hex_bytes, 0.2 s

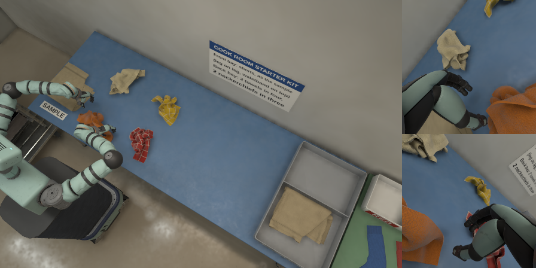R -588 1610 597, 1 100 -1, 85 0 53, 39, tips 13 14 104, 18 65 105, 3 65 105. L -719 1561 769, -18 94 -30, -51 -35 -78, 50, tips 12 -8 105, 18 -71 105, 3 -71 105. Base. Camera 1707, -2 94 34, 100 2 0

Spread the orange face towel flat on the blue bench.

8187B29327FC7C69178318008008008008008008008008008057F78E37698027CD5E0800800800800800800800800800800800800
